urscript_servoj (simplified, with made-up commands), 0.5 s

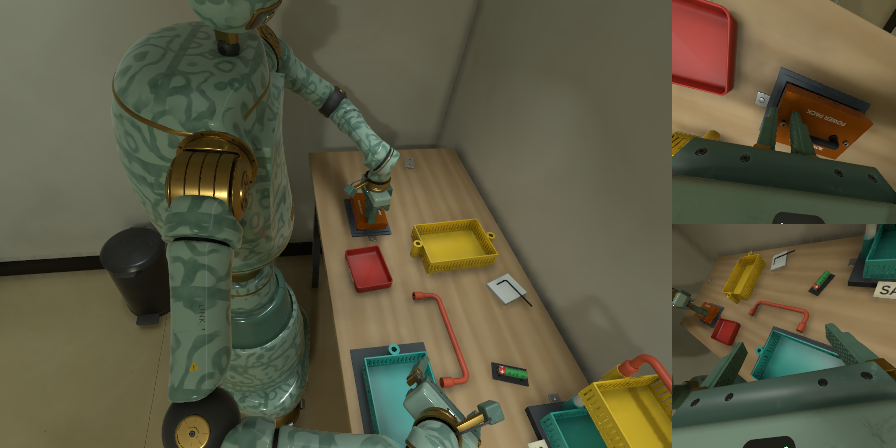R joints 3 63 0 88 -89 77 -73, 447 -417 177, 42 68 -61, 68 -68 -29, 110. L joints 46 32 -71 109 87 -113 122, 363 120 56, -1 -1 -100, -27 96 -1, 17. Torso joints 389. Base. Camera 204 -670 861, 5 68 -73, 100 -1 7
right: servoj([0.0609, 1.1067, -0.0029, 1.5277, -1.5468, 1.3461, -1.2817])
right: rq_move(0)
left: servoj([0.8074, 0.5603, -1.2398, 1.9060, 1.5222, -1.9777, 2.1263])
left: rq_move(215)
set_torso([0.389])
set_base([0.000, 0.000, 0.0000])

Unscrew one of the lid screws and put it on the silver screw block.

right: servoj([0.0657, 1.1049, -0.0075, 1.5244, -1.5485, 1.3468, -1.2826])
left: servoj([0.8270, 0.5642, -1.2485, 1.8953, 1.5247, -1.9584, 0.9063])
left: rq_move(216)
set_base([0.000, 0.000, -0.0007])
